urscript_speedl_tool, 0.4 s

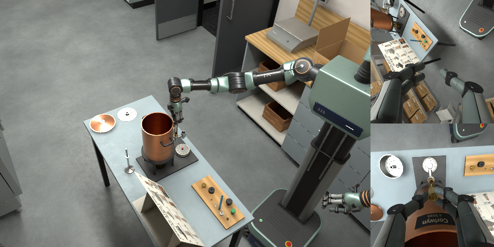R -10 1261 1212, 3 100 -4, 53 -5 -84, 7, tips 0 -14 145, 12 11 146, -12 9 146. L 624 1155 639, -52 82 24, 79 57 -23, 28, tips 0 23 145, 12 -22 147, -12 -22 146. Base. Camera 2363, 2 73 69, 100 -3 0

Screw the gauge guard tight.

speedl(in_tool([-0.003, 0.000, 0.000, 0.00, 0.00, 0.69]), a=5) # right
rq_move(255) # right
set_thumb([0.000, 0.013, -0.010]) # right
set_index([0.000, -0.011, -0.007]) # right
set_middle([0.000, -0.010, -0.007]) # right
speedl(in_tool([0.000, 0.000, 0.000, 0.00, 0.00, 0.00]), a=5) # left
rq_move(197) # left
set_thumb([0.000, 0.000, 0.000]) # left
set_index([0.000, 0.000, 0.000]) # left
set_middle([0.000, 0.000, 0.000]) # left
set_base([0.000, 0.000, 0.000])
